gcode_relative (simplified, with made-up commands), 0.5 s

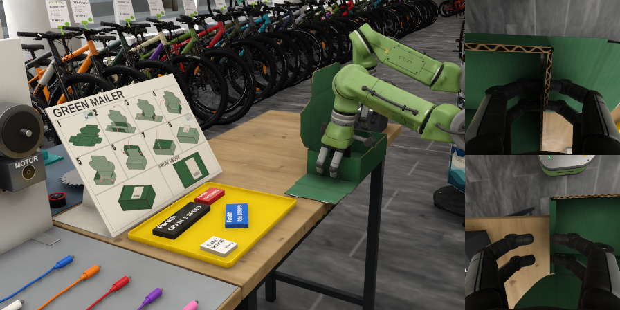R 520 -117 921, 0 -14 -99, 3 99 -14, 23, tips 19 -20 130, 18 20 131, -18 20 131, -18 -20 130. L 532 118 849, 18 0 -98, 0 100 0, 0, tips 18 8 130, 18 -5 130, -18 -7 130, -18 7 130. Base. Camera 106 1263 1341, 50 -80 -34, -85 -52 -4

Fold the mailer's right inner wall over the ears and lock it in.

T1 G91 G1 X0.7 Y-8.7 Z-18.6 A-0.1 B0.1 C0.8 S23.9
